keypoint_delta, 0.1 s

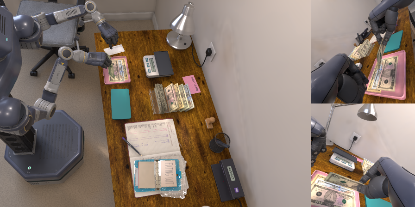R -89 1199 873, 51 85 13, 86 -52 0, 0, tips 15 39 125, 16 52 126, 6 44 70, -10 41 62, -22 40 56. L -83 1220 1010, 29 90 -31, -63 43 65, 0, tips 21 -44 80, 17 -47 124, 6 -43 75, -10 -41 66, -22 -39 60. Base. Camera 1317, 13 87 47, 99 -14 0

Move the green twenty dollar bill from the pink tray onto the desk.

R500500500500500501500500501t500506499i501494498m500500501r500500500l500500500 Lt501500500i499499500m500500500r500500501l500500500 B500500500
